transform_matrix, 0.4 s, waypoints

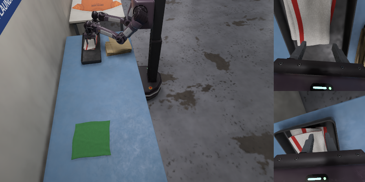R 577 -223 58, 18 -1 -98, -98 7 -18, 30. L 590 18 76, 7 0 -100, -100 5 -7, 70. Base. Camera 177 1471 1105, -3 -60 -80, -100 5 0
right matrix: -0.072 -0.981 0.181 0.577 -0.997 0.071 -0.013 -0.223 0.000 -0.182 -0.983 0.058; gripper: 0.030
left matrix: -0.049 -0.996 0.069 0.590 -0.999 0.049 0.003 0.018 -0.006 -0.068 -0.998 0.076; gripper: 0.070
base: 0.000 0.000 0.000

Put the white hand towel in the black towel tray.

right matrix: -0.039 -0.992 0.119 0.579 -0.999 0.039 -0.003 -0.222 -0.001 -0.119 -0.993 0.068; gripper: 0.037
left matrix: -0.047 -0.996 0.076 0.591 -0.999 0.047 0.002 0.018 -0.006 -0.076 -0.997 0.077
